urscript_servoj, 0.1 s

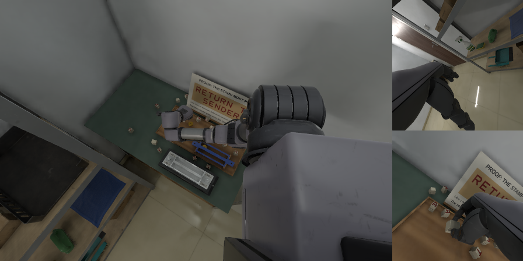R joints -6 17 75 -19 -85 118, 295 -521 865, 0 -5 -100, -41 -91 4, 5, tips 14 32 124, 22 59 126, 5 44 67, -11 40 59, -27 37 54. L joints -34 5 123 146 57 -149, 277 280 932, -1 34 -94, -92 -37 -12, 96, tips 15 12 123, 26 -105 124, 5 -106 125, -16 -106 122, -40 -102 103. Torso joints 661. Base. Head -83 66. Camera 167 -59 1751, 5 -41 -91, -99 -12 0
servoj([-0.1011, 0.3026, 1.3017, -0.3321, -1.4830, 2.0669]) # right
rq_move(242) # right
set_thumb([0.014, 0.032, 0.124]) # right
set_index([0.022, 0.059, 0.126]) # right
set_middle([0.005, 0.044, 0.067]) # right
set_ring([-0.011, 0.040, 0.059]) # right
set_little([-0.027, 0.037, 0.054]) # right
servoj([-0.6001, 0.0790, 2.1495, 2.5478, 0.9988, -2.6008]) # left
rq_move(0) # left
set_thumb([0.015, 0.012, 0.123]) # left
set_index([0.026, -0.105, 0.124]) # left
set_middle([0.005, -0.106, 0.125]) # left
set_ring([-0.016, -0.106, 0.122]) # left
set_little([-0.040, -0.102, 0.103]) # left
set_torso([0.661])
set_base([0.000, 0.000, 0.0000])
set_head([-1.4520, 1.1510])

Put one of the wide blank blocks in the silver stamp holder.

servoj([-0.2482, 0.2659, 1.4902, -0.4274, -1.3848, 1.8922]) # right
rq_move(255) # right
set_thumb([0.016, 0.046, 0.120]) # right
set_index([0.021, 0.047, 0.121]) # right
set_middle([0.005, 0.044, 0.065]) # right
set_ring([-0.011, 0.041, 0.058]) # right
set_little([-0.027, 0.038, 0.053]) # right
servoj([-0.5998, 0.0781, 2.1495, 2.5470, 0.9982, -2.6011]) # left
set_base([0.000, 0.000, -0.0001])
